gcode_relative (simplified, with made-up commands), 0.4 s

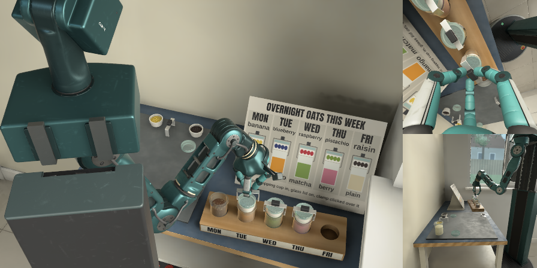R 245 -357 972, 0 -1 -100, -15 99 -1, 17, tips 0 -16 152, 15 9 152, -14 8 152. Base. Camera -588 -162 2012, 71 -5 -70, -9 -100 -2

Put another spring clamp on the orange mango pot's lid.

G91 G1 X-0.3 Y-1.6 Z-4.0 A0.0 B0.0 C-4.4 S1.4
M100 (index) -0.1 0.9 -0.1
